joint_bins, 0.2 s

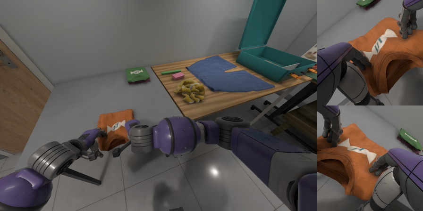R joints 76 22 -83 116 10 -82 77, 438 62 803, 8 10 -99, 96 24 11, 80, tips 15 0 125, 21 95 125, 4 95 125, -13 95 121. L joints 26 47 -21 132 19 -71 44, 423 199 802, 5 -8 -100, -100 3 -5, 79, tips 15 0 125, 21 -94 126, 4 -94 125, -12 -94 122. Torso joints 404. Base. Head -11 47. Camera 173 -16 1283, 67 -14 -73, -20 -98 0

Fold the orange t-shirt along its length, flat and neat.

127 128 127 128 125 129 129 212 128 128 128 128 128 128 128 128 128 128 128 128 125 128 128 129 124 131 129 209 128 128 128 128 128 128 128 128 128 128 128 128 128 128 128 128 128 128
